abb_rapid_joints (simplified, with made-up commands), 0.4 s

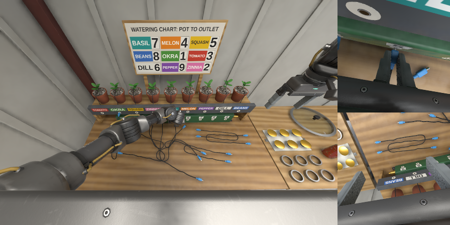R joints -25 132 17 114 -61 28 138, 426 -465 442, 0 0 -100, 0 100 0, 110. L joints 51 -8 -76 49 -40 -56 -69, 604 -52 54, 47 1 -88, 1 -100 0, 12. Torso joints 913. Base. Head 0 52. Camera 122 0 782, 62 0 -79, 0 -100 0
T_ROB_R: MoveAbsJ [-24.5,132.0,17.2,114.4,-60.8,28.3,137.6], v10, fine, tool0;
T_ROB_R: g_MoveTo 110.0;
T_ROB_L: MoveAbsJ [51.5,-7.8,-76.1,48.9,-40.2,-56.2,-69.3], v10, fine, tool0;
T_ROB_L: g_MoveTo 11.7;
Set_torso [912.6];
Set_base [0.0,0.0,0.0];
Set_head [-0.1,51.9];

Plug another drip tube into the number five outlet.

T_ROB_R: MoveAbsJ [-26.0,132.7,17.5,112.9,-60.3,28.7,137.0], v20, fine, tool0;
T_ROB_L: MoveAbsJ [53.5,-10.5,-77.2,40.4,-36.0,-51.0,-73.4], v100, fine, tool0;
T_ROB_L: g_MoveTo 0.0;
Set_base [-0.4,0.0,0.0];
